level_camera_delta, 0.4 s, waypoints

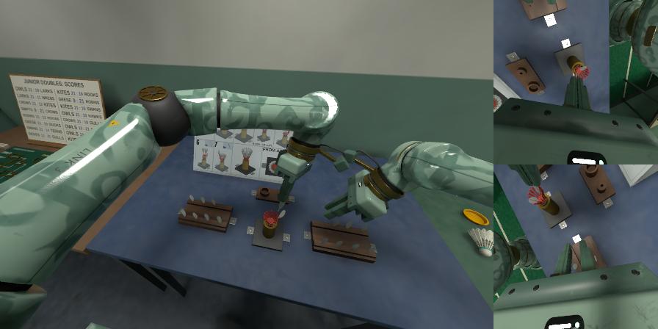R 218 375 242, -45 89 12, 46 12 88, 16. L 95 345 267, -22 95 -24, -62 -32 -71, 0. Base. Camera 1352, 0 66 75, 100 0 0

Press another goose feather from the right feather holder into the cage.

R530531501513469498500 L500501501 B500500500
